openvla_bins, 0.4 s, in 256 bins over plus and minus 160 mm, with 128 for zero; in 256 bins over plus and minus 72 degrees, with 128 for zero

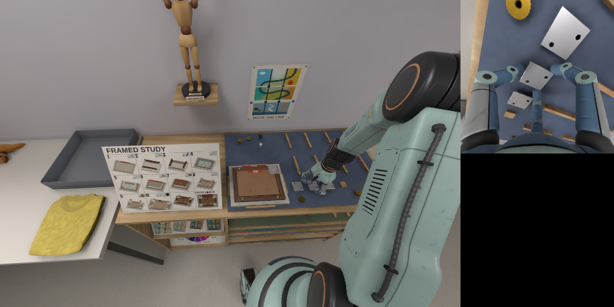R 381 142 783, -1 61 79, -6 -79 61, 51, tips 0 -33 147, 29 17 147, -29 17 147. Base. Camera 737, 0 -61 -80

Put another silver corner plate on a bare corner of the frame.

128 128 128 128 128 128 58 128 132 126 125 126 127 132 126 126 128 128 128
